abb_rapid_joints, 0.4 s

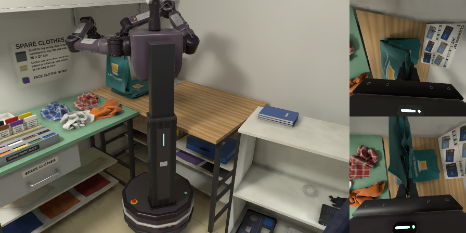R joints 130 -12 -104 95 -72 8 163, 443 141 1135, 48 2 -87, 51 -82 26, 7. L joints 85 54 -66 79 -80 12 -32, 614 252 1133, 30 -49 -82, 43 -70 57, 8. Torso joints 790. Base. Camera -1633 360 1661, 87 -25 -43, -27 -96 2
T_ROB_R: MoveAbsJ [129.7,-12.2,-103.9,94.8,-71.7,8.4,162.8], vmax, fine, tool0;
T_ROB_R: g_MoveTo 7.3;
T_ROB_L: MoveAbsJ [85.0,54.3,-65.8,78.8,-80.0,12.4,-31.8], vmax, fine, tool0;
T_ROB_L: g_MoveTo 8.4;
Set_torso [789.9];
Set_base [0.0,0.0,0.0];

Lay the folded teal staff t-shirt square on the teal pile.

T_ROB_R: MoveAbsJ [128.9,-12.6,-104.4,94.9,-71.3,7.6,163.2], vmax, fine, tool0;
T_ROB_R: g_MoveTo 4.2;
T_ROB_L: MoveAbsJ [84.9,55.1,-67.3,79.4,-78.4,13.0,-31.8], vmax, fine, tool0;
T_ROB_L: g_MoveTo 4.5;
Set_torso [788.6];
